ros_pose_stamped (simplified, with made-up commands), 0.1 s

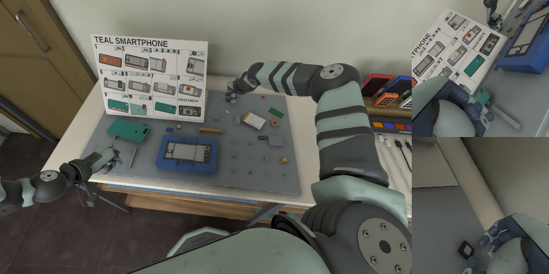R 654 -311 24, 1 0 -100, 100 -10 1, 9, tips 15 24 90, 14 55 92, 6 37 62, -8 34 56. L 448 170 81, 21 -19 -96, -70 66 -28, 0, tips 18 -37 67, 15 -39 104, 5 -36 62, -8 -33 56. Base. Head -18 57. Camera 122 -22 631, 51 -16 -84, -31 -95 0
right_pose: {position: {x: 0.6537, y: -0.3108, z: 0.0236}, orientation: {x: 0.740, y: 0.673, z: 0.004, w: 0.002}}
right_gripper: {position: 0.0089}
right_thumb: {thumb_x: 0.0146, thumb_y: 0.0243, thumb_z: 0.0903}
right_index: {index_x: 0.0144, index_y: 0.0548, index_z: 0.0919}
right_middle: {middle_x: 0.0056, middle_y: 0.0368, middle_z: 0.0621}
right_ring: {ring_x: -0.0083, ring_y: 0.0338, ring_z: 0.0556}
left_pose: {position: {x: 0.4482, y: 0.1704, z: 0.0806}, orientation: {x: -0.391, y: 0.909, z: -0.131, w: 0.059}}
left_gripper: {position: 0.0000}
left_thumb: {thumb_x: 0.0175, thumb_y: -0.0372, thumb_z: 0.0673}
left_index: {index_x: 0.0148, index_y: -0.0391, index_z: 0.1042}
left_middle: {middle_x: 0.0049, middle_y: -0.0363, middle_z: 0.0624}
left_ring: {ring_x: -0.0082, ring_y: -0.0334, ring_z: 0.0561}
base: {forward: 0.0000, left: 0.0000, turn_left: 0.000}
head: {pan: -0.310, tilt: 1.001}

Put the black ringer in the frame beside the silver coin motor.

right_pose: {position: {x: 0.6561, y: -0.3073, z: 0.0202}, orientation: {x: 0.740, y: 0.673, z: 0.004, w: 0.002}}
right_gripper: {position: 0.0092}
right_thumb: {thumb_x: 0.0138, thumb_y: 0.0244, thumb_z: 0.0903}
right_index: {index_x: 0.0141, index_y: 0.0549, index_z: 0.0918}
right_middle: {middle_x: 0.0056, middle_y: 0.0369, middle_z: 0.0614}
right_ring: {ring_x: -0.0083, ring_y: 0.0338, ring_z: 0.0548}
left_pose: {position: {x: 0.4481, y: 0.1705, z: 0.0806}, orientation: {x: -0.391, y: 0.909, z: -0.131, w: 0.059}}
left_gripper: {position: 0.0001}
left_thumb: {thumb_x: 0.0176, thumb_y: -0.0373, thumb_z: 0.0676}
left_index: {index_x: 0.0146, index_y: -0.0397, index_z: 0.1053}
left_middle: {middle_x: 0.0049, middle_y: -0.0361, middle_z: 0.0625}
left_ring: {ring_x: -0.0082, ring_y: -0.0332, ring_z: 0.0563}
head: {pan: -0.307, tilt: 1.000}
